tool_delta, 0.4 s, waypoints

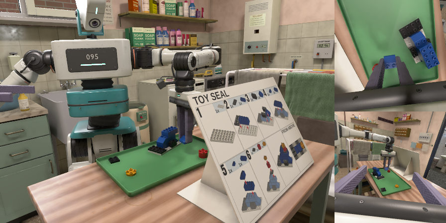R -442 101 667, 99 7 13, 13 0 -99, 128. L 53 290 747, 0 100 0, -51 0 86, 30. Base. Camera 358, -1 25 97, 100 4 0

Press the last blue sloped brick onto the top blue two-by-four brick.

R500500500 L514577464499499465471 B500500500
